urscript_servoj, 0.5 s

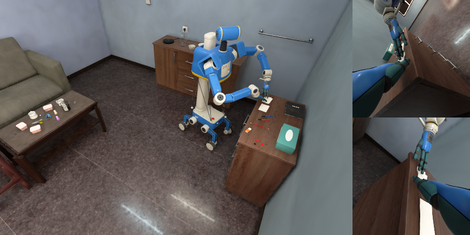R joints 43 34 -48 105 50 -67 -15, 544 -5 271, 23 -11 -97, 29 96 -4, 31, tips 55 104 74, 26 145 95, 4 155 100. L joints 33 81 -55 116 75 -28 -23, 511 248 260, 26 5 -96, -47 88 -8, 30, tips 55 -104 75, 26 -144 96, 5 -153 102. Torso joints 507. Base. Camera 998 -1588 1427, -52 52 -68, 71 71 1
servoj([0.7578, 0.5941, -0.8291, 1.8274, 0.8792, -1.1617, -0.2659]) # right
rq_move(172) # right
set_thumb([0.055, 0.104, 0.074]) # right
set_index([0.026, 0.145, 0.095]) # right
set_middle([0.004, 0.155, 0.100]) # right
servoj([0.5794, 1.4134, -0.9548, 2.0320, 1.3177, -0.4890, -0.3969]) # left
rq_move(176) # left
set_thumb([0.055, -0.104, 0.075]) # left
set_index([0.026, -0.144, 0.096]) # left
set_middle([0.005, -0.153, 0.102]) # left
set_torso([0.507])
set_base([0.000, 0.000, 0.0000])

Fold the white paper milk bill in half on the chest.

servoj([0.7571, 0.5894, -0.8379, 1.8135, 0.8781, -1.1637, -0.2700]) # right
rq_move(182) # right
set_index([0.027, 0.141, 0.099]) # right
set_middle([0.005, 0.152, 0.103]) # right
servoj([0.5894, 1.4037, -0.9632, 2.0227, 1.3102, -0.5179, -0.3974]) # left
rq_move(186) # left
set_thumb([0.056, -0.104, 0.075]) # left
set_index([0.030, -0.138, 0.102]) # left
set_middle([0.005, -0.151, 0.105]) # left
set_base([0.000, 0.000, -0.0003])
